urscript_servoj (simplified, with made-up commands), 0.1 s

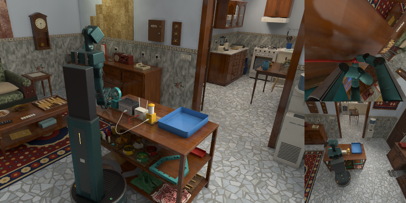R joints -23 20 78 -3 -101 -45, 491 231 24, 22 54 -81, 31 75 59, 21, tips 0 30 106, 11 6 150, -12 7 150. Torso joints 726. Base. Camera -1328 -1089 1040, 85 36 -39, 40 -92 3
servoj([-0.3932, 0.3431, 1.3654, -0.0484, -1.7579, -0.7926])
rq_move(219)
set_thumb([0.000, 0.030, 0.106])
set_index([0.011, 0.006, 0.150])
set_middle([-0.012, 0.007, 0.150])
set_torso([0.726])
set_base([0.000, 0.000, 0.0000])

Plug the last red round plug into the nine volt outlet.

servoj([-0.3810, 0.2506, 1.6195, -0.0353, -1.8664, -0.6422])
rq_move(217)
set_index([-0.013, -0.007, 0.131])
set_middle([0.012, -0.007, 0.132])
set_base([0.000, 0.000, 0.0001])
